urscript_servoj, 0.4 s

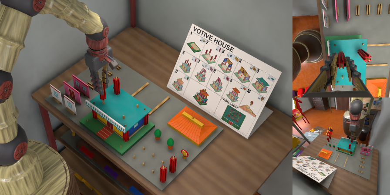R joints -10 5 35 103 0 37 -77, 505 82 211, -1 0 -100, 100 -7 -1, 21. Torso joints 257. Base. Camera -306 -777 1461, 52 41 -75, 62 -78 0
servoj([-0.1683, 0.0959, 0.6027, 1.7964, 0.0031, 0.6497, -1.3380])
rq_move(214)
set_torso([0.257])
set_base([0.000, 0.000, 0.0000])

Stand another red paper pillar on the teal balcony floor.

servoj([-0.1675, 0.1001, 0.6115, 1.7990, 0.0120, 0.6306, -1.3456])
rq_move(219)
set_base([0.000, 0.000, 0.0001])
